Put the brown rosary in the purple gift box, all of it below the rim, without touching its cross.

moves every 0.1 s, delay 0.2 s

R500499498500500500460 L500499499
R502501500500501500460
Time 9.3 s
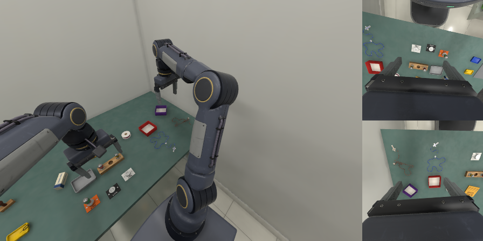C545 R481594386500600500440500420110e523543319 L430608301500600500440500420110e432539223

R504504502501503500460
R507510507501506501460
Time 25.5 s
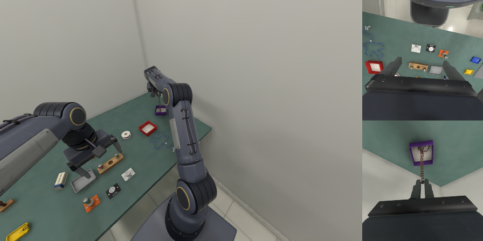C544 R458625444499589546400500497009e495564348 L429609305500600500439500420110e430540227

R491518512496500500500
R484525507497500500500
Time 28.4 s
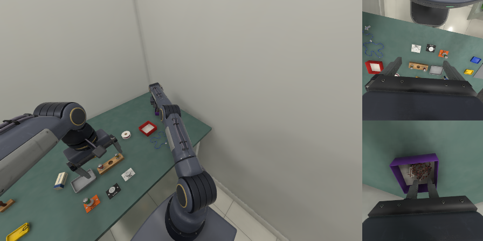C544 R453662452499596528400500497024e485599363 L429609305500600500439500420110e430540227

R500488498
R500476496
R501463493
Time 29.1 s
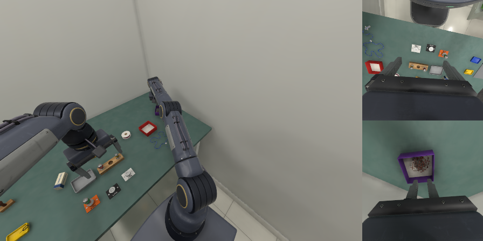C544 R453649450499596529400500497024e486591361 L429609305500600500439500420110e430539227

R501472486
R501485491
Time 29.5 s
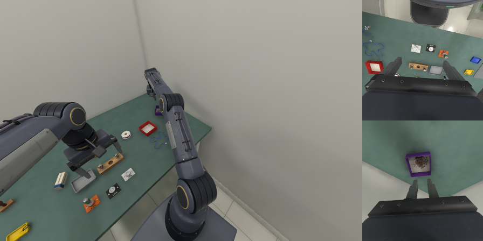C544 R454633444499596529400500497024e488579356 L429609305500600500439500420110e430540227

hold
hold
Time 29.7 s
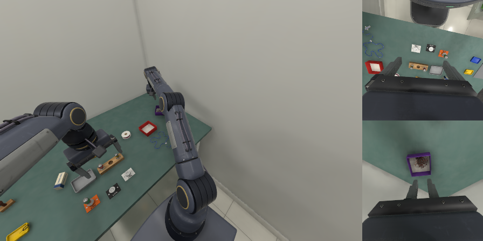C544 R454632443499596528400500497024e489578356 L429609305500600500439500420110e430540227

hold
hold
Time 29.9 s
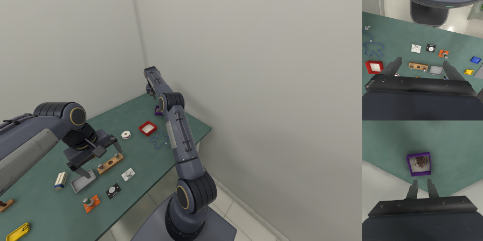C544 R454632443499596528400500497024e488578356 L429609305500600500439500420110e430540227

hold
hold
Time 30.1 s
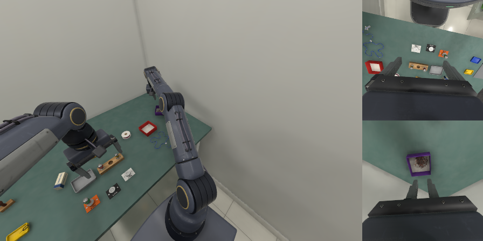C544 R454632443499596528400500497024e488578356 L429609305500600500439500420110e430540227

hold
hold
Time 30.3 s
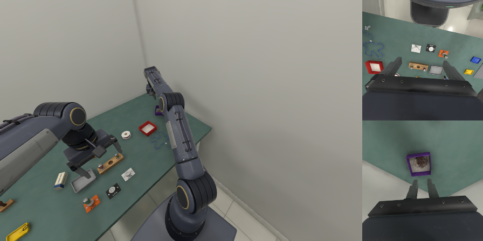C544 R454632443499596528400500497024e488578356 L429609305500600500439500420110e430540227

hold
hold
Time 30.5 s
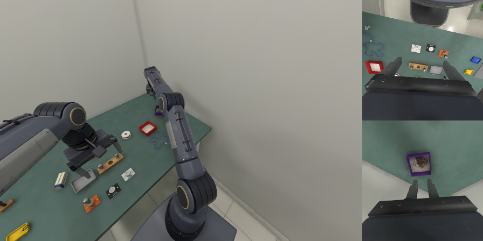C544 R454632443499596528400500497024e488578356 L429609305500600500439500420110e430540227

done
